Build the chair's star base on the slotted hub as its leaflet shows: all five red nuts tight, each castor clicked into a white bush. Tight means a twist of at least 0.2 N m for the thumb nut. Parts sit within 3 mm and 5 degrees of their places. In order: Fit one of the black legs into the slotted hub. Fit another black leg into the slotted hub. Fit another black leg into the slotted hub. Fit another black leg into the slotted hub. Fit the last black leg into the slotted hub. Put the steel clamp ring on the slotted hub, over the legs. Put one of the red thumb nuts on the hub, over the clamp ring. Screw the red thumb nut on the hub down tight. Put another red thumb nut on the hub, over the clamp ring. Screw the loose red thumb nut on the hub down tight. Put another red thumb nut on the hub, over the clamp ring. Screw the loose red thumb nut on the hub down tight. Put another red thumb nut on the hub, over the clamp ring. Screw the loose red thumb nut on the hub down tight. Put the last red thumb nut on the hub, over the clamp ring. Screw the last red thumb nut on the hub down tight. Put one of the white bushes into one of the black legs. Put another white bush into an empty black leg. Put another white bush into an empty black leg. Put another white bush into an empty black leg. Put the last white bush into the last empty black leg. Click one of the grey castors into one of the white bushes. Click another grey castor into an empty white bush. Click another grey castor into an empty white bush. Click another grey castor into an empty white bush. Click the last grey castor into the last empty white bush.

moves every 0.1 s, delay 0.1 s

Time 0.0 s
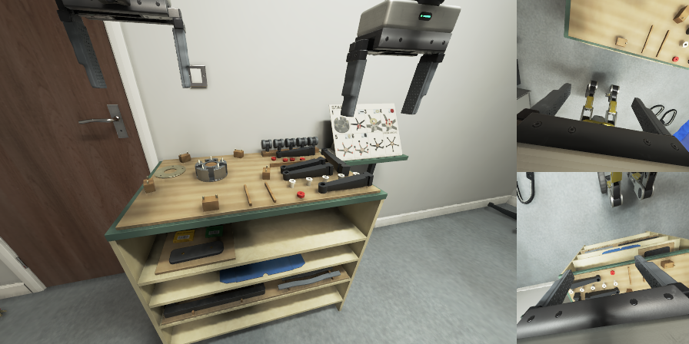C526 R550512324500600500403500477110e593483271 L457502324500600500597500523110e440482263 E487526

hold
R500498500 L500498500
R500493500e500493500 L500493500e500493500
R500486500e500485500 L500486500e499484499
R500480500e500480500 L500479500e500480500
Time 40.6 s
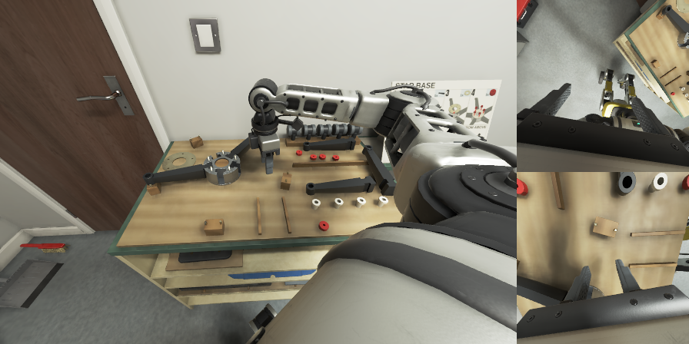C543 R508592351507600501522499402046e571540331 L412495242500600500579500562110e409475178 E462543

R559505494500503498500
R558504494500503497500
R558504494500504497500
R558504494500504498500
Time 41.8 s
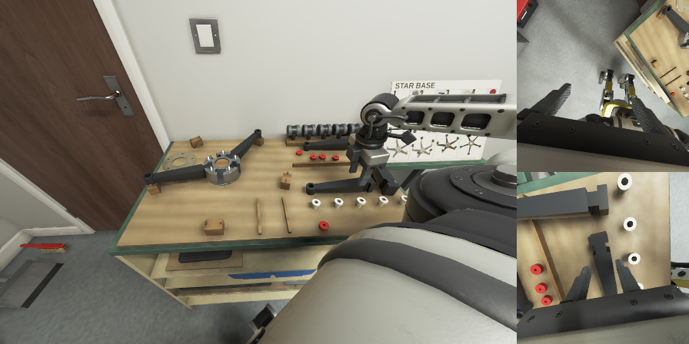C543 R576596343515599501507500400046e610523288 L412495242500600500579500562110e409475178 E462543

R502500500
R500500500
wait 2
R500508499
R500515499501500500500
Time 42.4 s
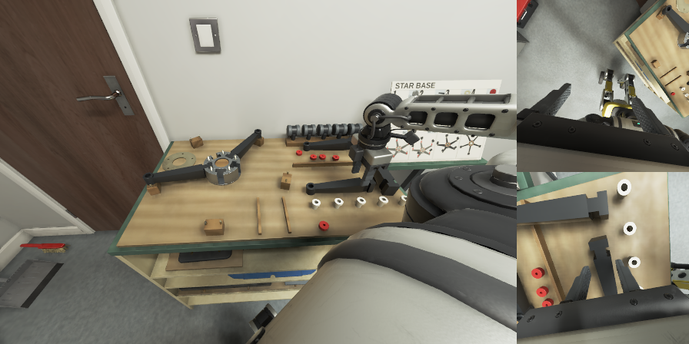C543 R577596343516599501506500400046e610523287 L412495242500600500579500562110e409475178 E462543

R500517500
R499516500
R500512500
R500508500
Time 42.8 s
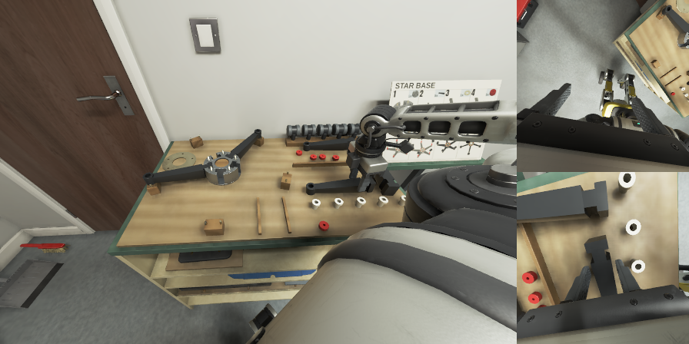C543 R577603343516599502506501400046e610523289 L412495242500600500579500562110e409475178 E462543

hold
R500501500
R500500500500500500460
R500500500500500500460
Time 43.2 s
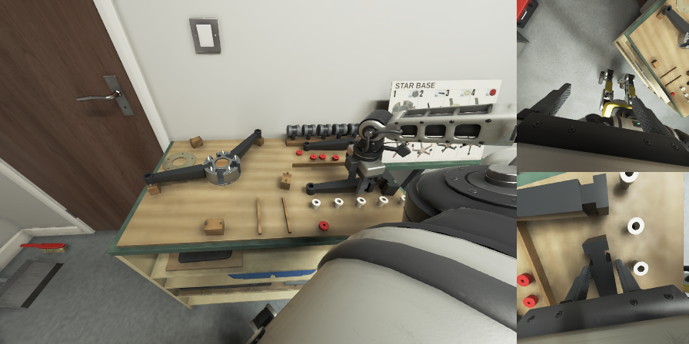C543 R577605343516599502506501400043e609524290 L412495242500600500579500562110e409475178 E462543

R500500500500500500467
hold
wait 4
R500491500
R500480500
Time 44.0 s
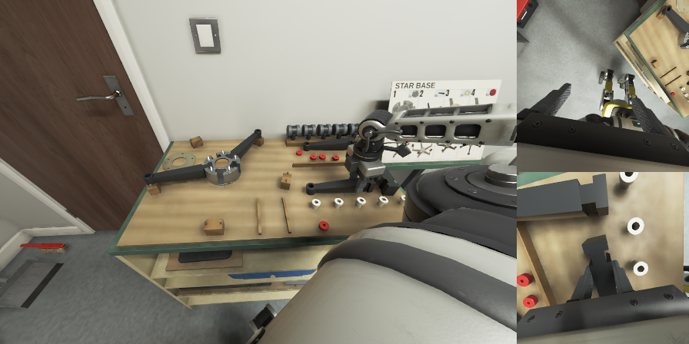C543 R577604343516599501506500400033e610523289 L413495242500600500579500562110e409475178 E462543

R500468500e504500489
R500459500e503501490
R500453500499499500500e503500491
R498451500499497500500e501499496
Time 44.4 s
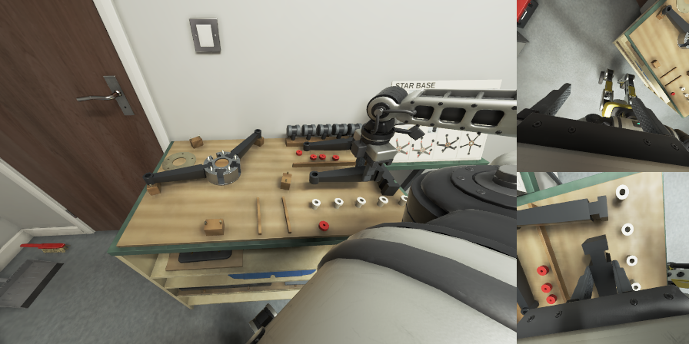C543 R577587343516599501507500400033e611523285 L412495242500600500579500562110e409475178 E462543

R493449500499494500500e500503502
R485449500498491501500e497499510
R467461500497485502500
R451475501497480502500
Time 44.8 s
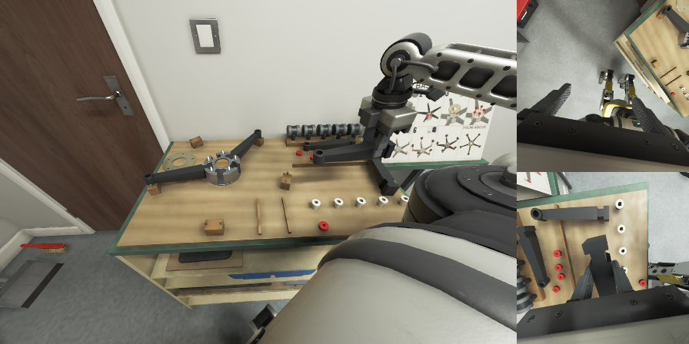C543 R572568343515599501518499402033e611523286 L412495242500600500579500562110e409475178 E462543

R442486501497478502500
R440491500497478502500
R440494500497478502500
R439497500497478503500
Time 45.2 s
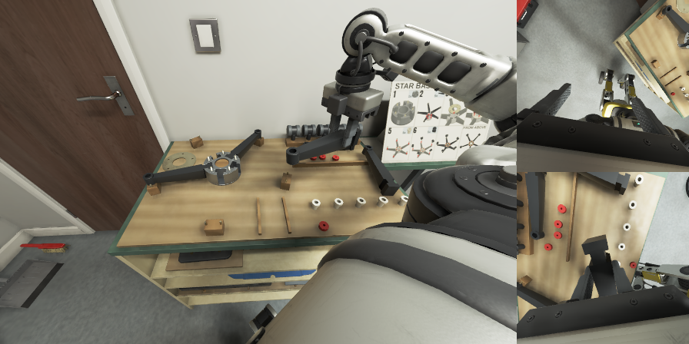C543 R544562343512599501553495415033e598530311 L412495241500600500579500562110e409475178 E462543

R439499500497478503500e458511542 Le501500500
R440499500497478503500e456506537
R440499500498478503500e455498532 Le500500501
R440502499498478503500e455491526 Le500500500
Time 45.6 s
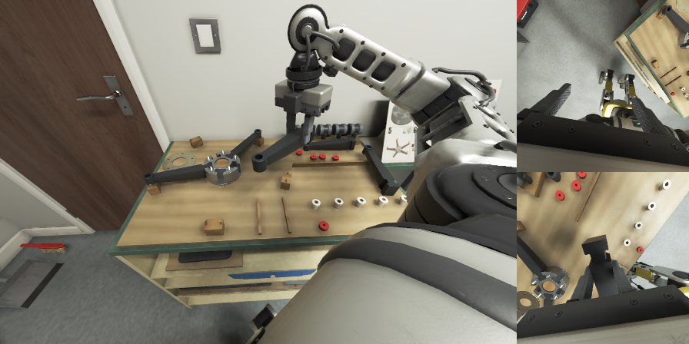C543 R517562343508600500579494438033e578533328 L413495242500600500579500562110e409475178 E462543

R440503500499478503500e457482520
R440505500499477503500e455484517
R441510500499477503500e454492514
R442516500499478503500
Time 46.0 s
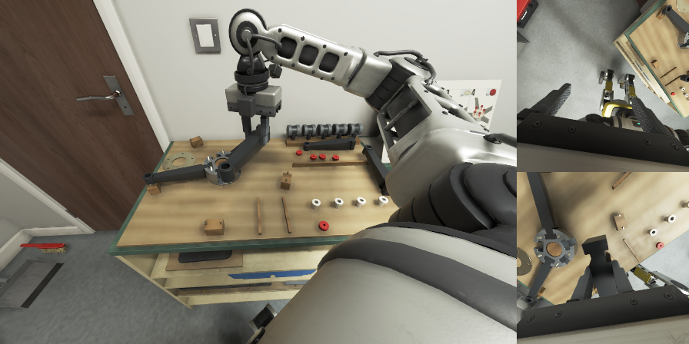C543 R491564343505600500595495469033e558527336 L412495242500600500579500562110e409474178 E462543

R446524501499479503500
R452532501499480503500
R464540500499484503500
R477544500499488503500
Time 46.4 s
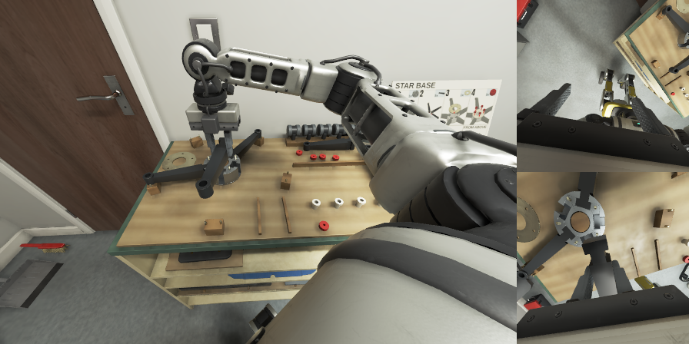C543 R470577343502600500600498498033e541531338 L412495242500600500579500562110e409474178 E462543

R489537501500493502500
R497526501500497501500
R500513500
hold
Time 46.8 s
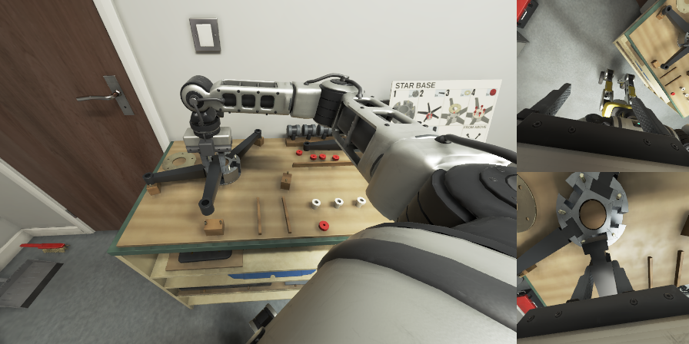C543 R467589343500600500600500505033e539536338 L412495242500600500579500562110e409474178 E462543

R501500500
hold
hold
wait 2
R500500501
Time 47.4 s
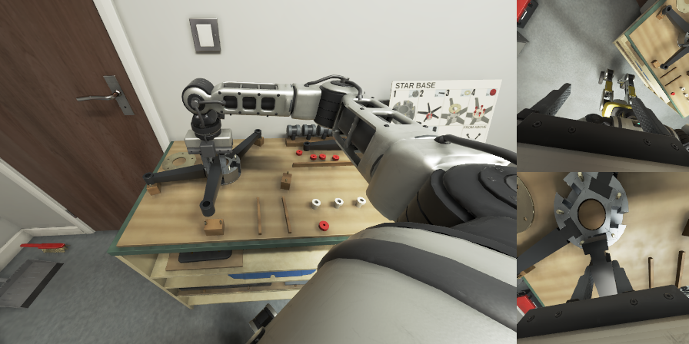C543 R467589343500600500600500505033e539537338 L412495242500600500579500562110e409474178 E462543

R501502501500499501500
R501504501
R500504501
R500504500
